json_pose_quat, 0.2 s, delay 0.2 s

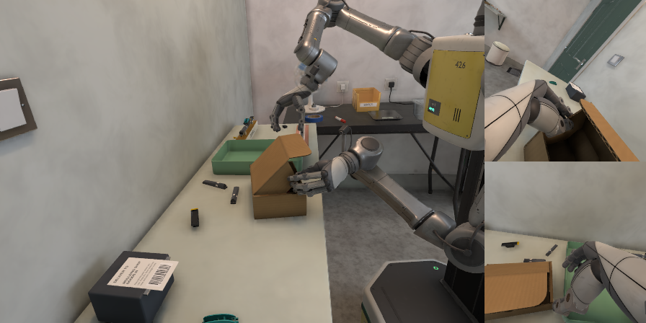R 561 -132 975, 11 40 -91, 90 -42 -8, 67, tips 12 10 134, 25 93 135, 7 92 136, -11 93 131. L 577 113 894, 95 -18 -26, -19 -98 0, 0, tips 17 -41 135, 26 -57 136, 7 -58 135, -11 -58 130. Base. Camera 678 844 1257, 5 -93 -38, -100 -2 -9
{"right": {"position": [0.561, -0.132, 0.975], "rotation": [0.146, -0.828, -0.518, -0.157], "gripper": 0.067, "thumb": [0.012, 0.010, 0.134], "index": [0.025, 0.093, 0.135], "middle": [0.007, 0.092, 0.136], "ring": [-0.011, 0.093, 0.131]}, "left": {"position": [0.577, 0.113, 0.894], "rotation": [0.059, 0.790, -0.073, 0.606], "gripper": 0.000, "thumb": [0.017, -0.041, 0.135], "index": [0.026, -0.057, 0.136], "middle": [0.007, -0.058, 0.135], "ring": [-0.011, -0.058, 0.130]}, "base": [0.000, 0.000, 0.000]}

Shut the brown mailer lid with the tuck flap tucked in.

{"right": {"position": [0.578, -0.062, 1.002], "rotation": [0.147, -0.752, -0.641, 0.031], "index": [0.025, 0.092, 0.135], "middle": [0.007, 0.092, 0.135], "ring": [-0.011, 0.094, 0.131]}, "left": {"position": [0.578, 0.113, 0.893], "rotation": [0.058, 0.791, -0.074, 0.605], "thumb": [0.018, -0.053, 0.131], "index": [0.023, -0.047, 0.133], "middle": [0.007, -0.056, 0.134]}}
